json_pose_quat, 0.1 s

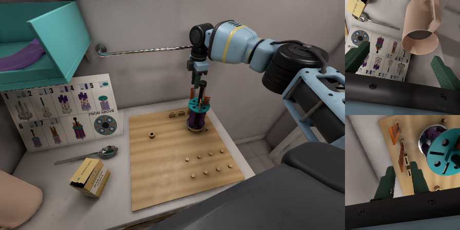R 646 -337 210, 1 0 -100, -99 15 -1, 28. L 355 348 361, 43 1 -90, 0 100 0, 110. Base. Camera 165 -30 563, 65 -26 -71, -37 -93 0
{"right": {"position": [0.646, -0.337, 0.210], "rotation": [0.003, -0.653, 0.757, -0.002], "gripper": 0.028}, "left": {"position": [0.355, 0.348, 0.361], "rotation": [0.219, 0.000, 0.976, 0.003], "gripper": 0.110}, "base": [0.000, 0.000, 0.000]}

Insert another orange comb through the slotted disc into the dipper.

{"right": {"position": [0.645, -0.336, 0.191], "rotation": [0.001, -0.656, 0.755, -0.003]}}
